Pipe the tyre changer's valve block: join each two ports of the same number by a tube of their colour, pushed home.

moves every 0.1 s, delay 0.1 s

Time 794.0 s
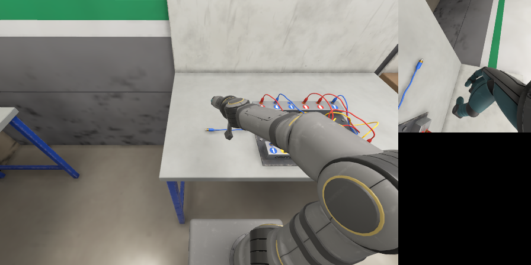C550 R523615378546567559424495565018t514519591i514560592m505537563e545548268 E500550

B514525500
B508513500
hold
hold
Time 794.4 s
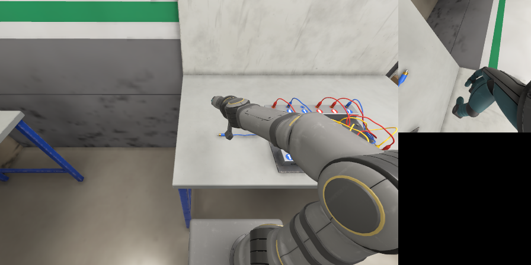C550 R524615378546567559424495565018t514519591i514560592m505537563e546548268 E500550

hold
hold
hold
hold
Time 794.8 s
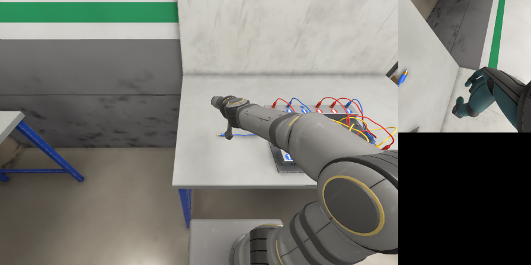C550 R523615378546567559424495565018t514519591i514560592m505537563e545548268 E500550

hold
R500499501500500501500
R500498502500501504500
R500496505500502510500
R500493508499504517500
R501491512498506524500
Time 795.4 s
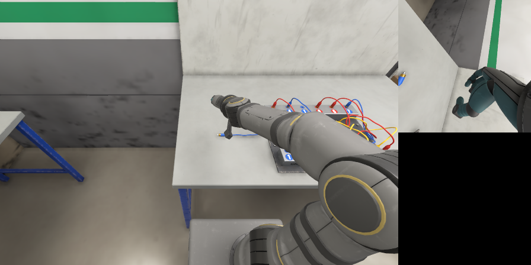C550 R523614379543569558425491566018t514519591i514560592m505537563e545548269 E500550

R502491514496507531500e513503508
R503493515493509537500
R506498515489511541500e518505514
R509504513484513542500e517507517
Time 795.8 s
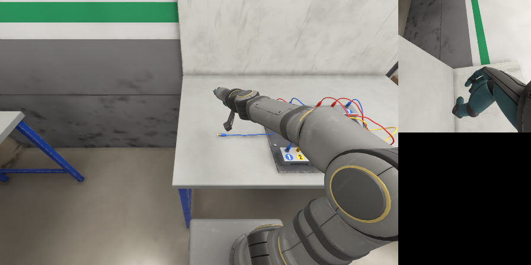C550 R523612383522582552437471572018t514519591i514560592m505537563e548549271 E500550

R512512512480514541500e516508520
R515520509476516539500e514509523
R518527506473517536500e511509524
R520531503471519531500e508509524
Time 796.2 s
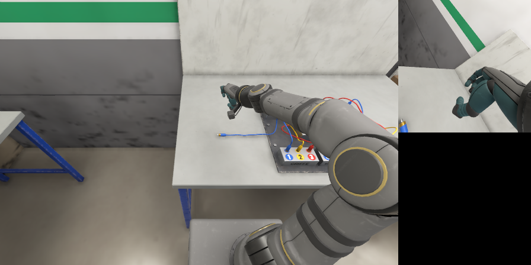C550 R525616386489594533463465586018t514519591i514560592m505537563e553551276 E500550

R521533501471519525500e504509523
R520532499473518520500e502508521
R519528498476517515500e500506518
R515522497481514510500
